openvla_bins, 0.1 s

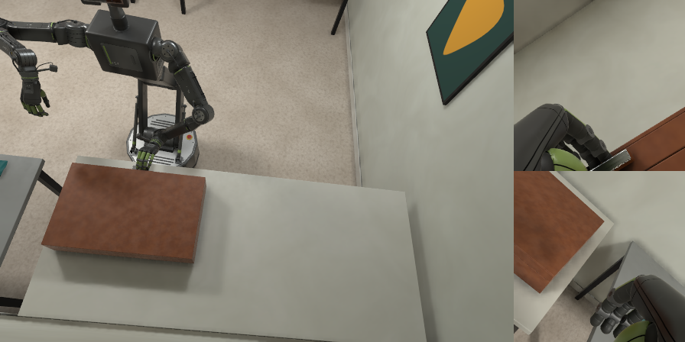R -929 -272 1384, -10 43 90, 0 90 -43, 28, tips 15 25 124, 21 68 126, 4 68 125, -12 69 121, -28 70 109. L -567 -17 1523, -24 95 -19, -5 19 98, 8, tips 15 -35 125, 20 -57 126, 5 -58 125, -13 -58 121, -28 -57 109. Base. Camera 1516, 10 -43 -90

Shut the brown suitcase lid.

128 128 128 128 128 128 74 128 128 128 128 128 128 128 128 128 128 128 128 128 128 128 128 129 130 128 128 128 0 128 128 128 128 128 128 128 128 128 128 128 128 128 128 128 128 128 128
